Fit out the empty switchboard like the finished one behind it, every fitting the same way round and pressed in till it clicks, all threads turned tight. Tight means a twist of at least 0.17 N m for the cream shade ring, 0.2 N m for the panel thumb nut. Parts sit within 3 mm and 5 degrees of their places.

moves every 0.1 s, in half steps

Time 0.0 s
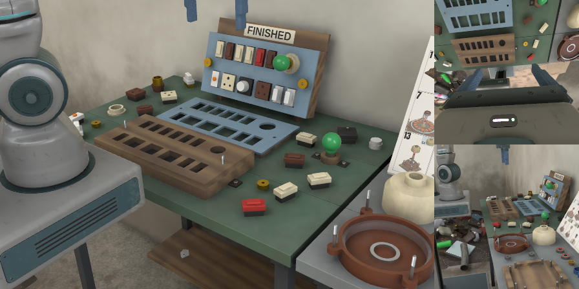C528 R496560482500600500577500437110e423475441

hold
R500504500
R500512500e500514500
R500526500e500528500
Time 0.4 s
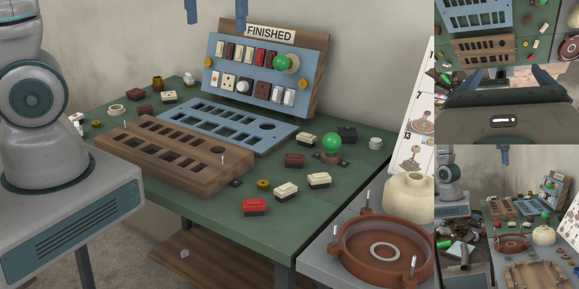C528 R496562481500600500577500437110e423476441

R500538500e500540500
R500548500e501542502
R500554500e503544501
R500550500e503544501
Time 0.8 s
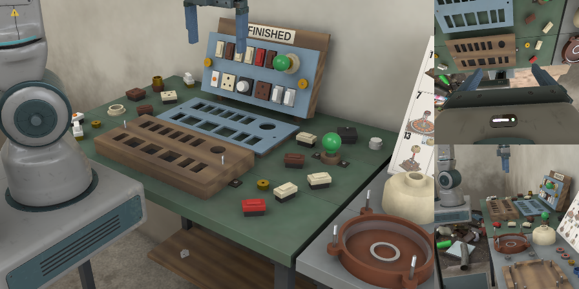C528 R496573481500600500577500437110e424485441

R500544500e500544500
R500540500e500544500
R500542500e500544500
R500546500e500544500
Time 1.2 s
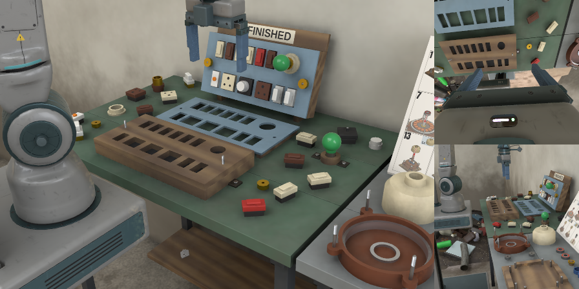C528 R496582481500600500577500437110e424494441

R500544500e500544500
R500542500e500544500
R500540500e500544500
R500542500e500544500
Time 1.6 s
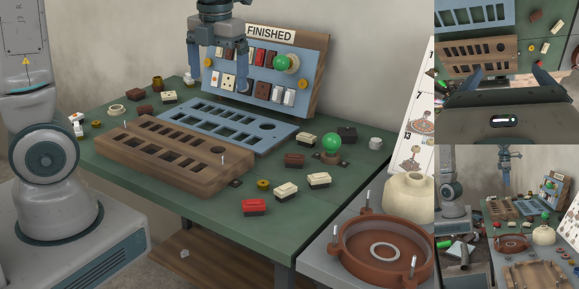C528 R496591482500600500577500437110e424503441

R500544500e500544500
R500542500e500544500
R500532500e497544499
R500520500e496532498
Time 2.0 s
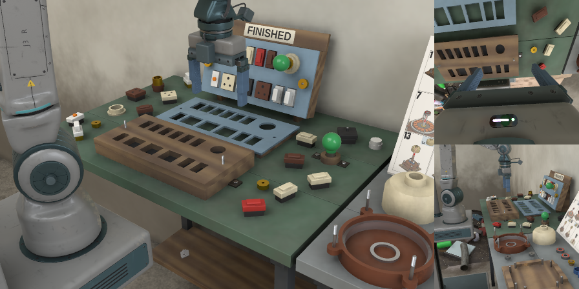C528 R496599482500600500577500437110e423513441

hold
hold
hold
hold
hold
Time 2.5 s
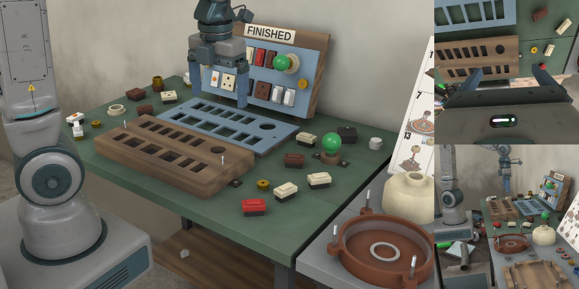C528 R496599482500600500577500437110e423514441

R499506519500492500460
R498514540500482500460
R498524565500466500460
R498532584500448500482
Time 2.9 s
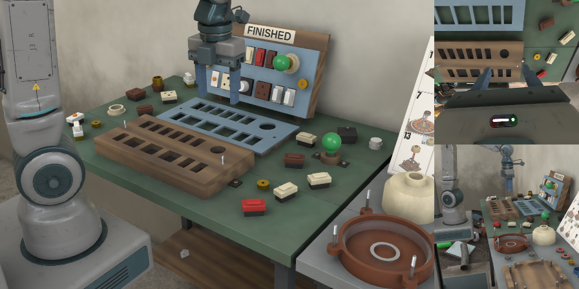C528 R496602489500600500585500447058e427515443

R496538601500430500500
R497542608500418500500
R496546606502412499500
R495550604503410501500
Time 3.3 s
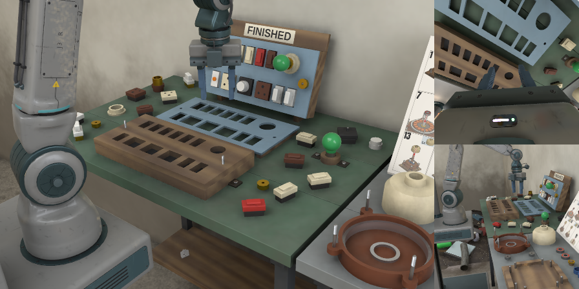C528 R495610511500600500600500502052e439517453

R495554604500410500500
R498560600500414500500e571536556
R498562589502424499500
R498560573503438501500
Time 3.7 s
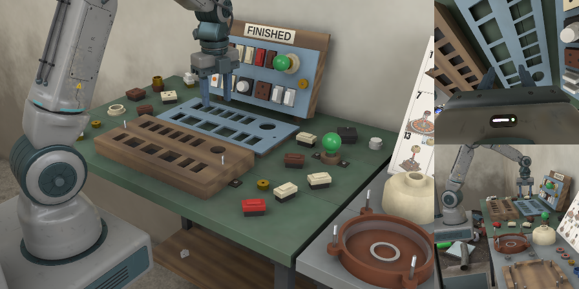C528 R494623531499600499580501559052e453525465

R498554552500456500500
R499546531500470500500
R499532514502484499500
R500518504502494499500
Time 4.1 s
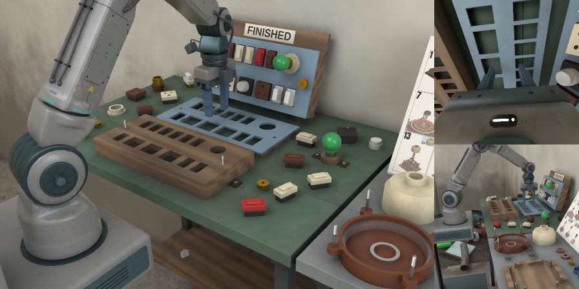C528 R494632539499600500563501577052e460530471

R501510502
hold
hold
hold
R500508500
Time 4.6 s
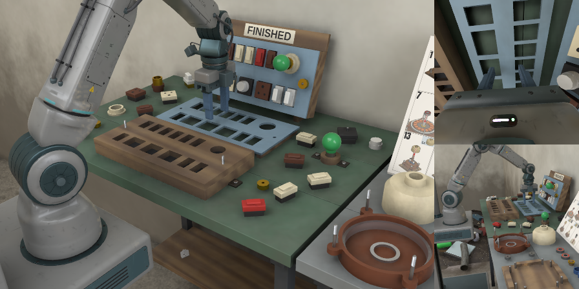C528 R494633540500600500563500578052e461531472

R501516502
R502522503
R502522503
R501518502
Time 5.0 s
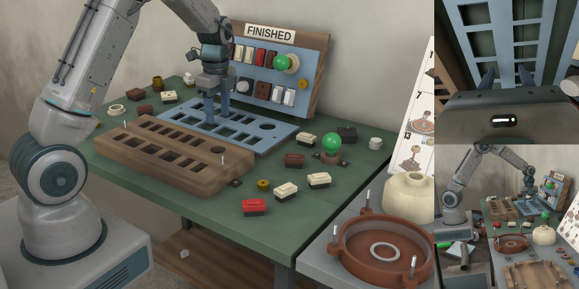C528 R494637540499600500563500578052e462532473

R500512500
hold
hold
hold
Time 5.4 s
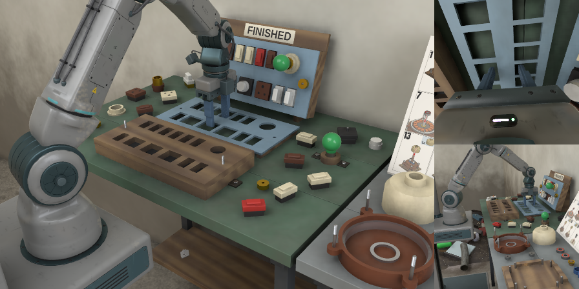C528 R494639540499600500563500578052e463533474

R500500500500500500472
hold
hold
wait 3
R498484497
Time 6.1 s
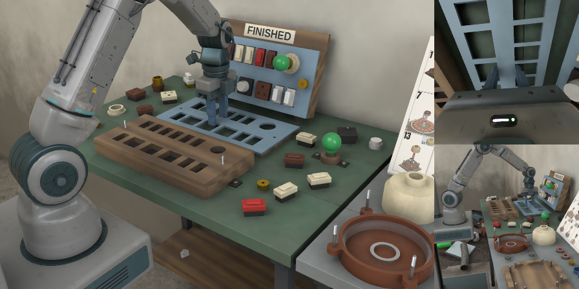C528 R494639540499600500563500578036e463533474

R496464493
R483446478
R468438461
R456442442
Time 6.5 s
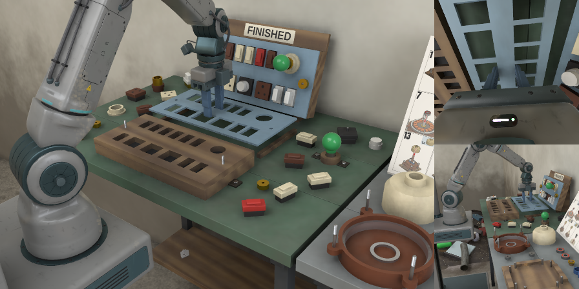C528 R491630536500600500563500578036e457527468

R447450431
R443462424
R438472420
R437482418
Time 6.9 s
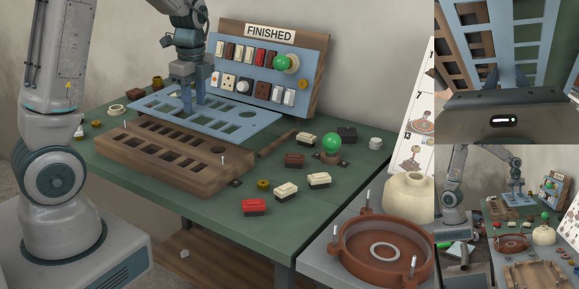C528 R479622520500600500563500578036e441518455

R438488420
R442496427
R449506435
R462516450
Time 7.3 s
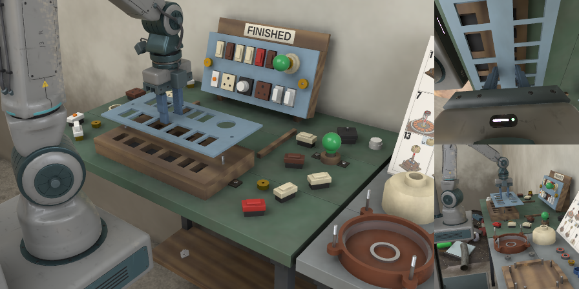C528 R467621505500600500563500578036e424515445

R476520466
R487518482
R493514492
hold
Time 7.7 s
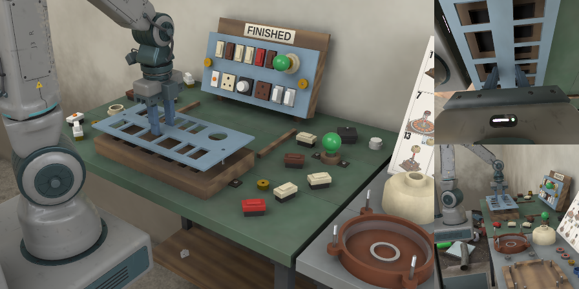C528 R463625500500600500563500578036e421514444

R500502500
hold
hold
hold
R500502500
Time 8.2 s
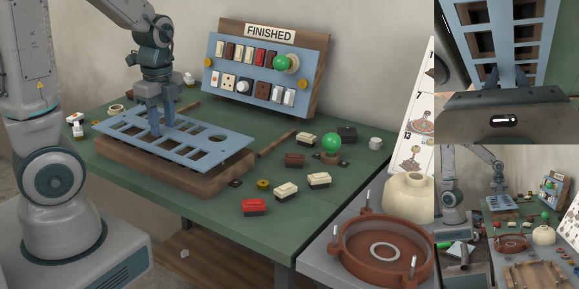C528 R463626500500600500563501578036e421514444

R501504502
hold
R498500501
hold
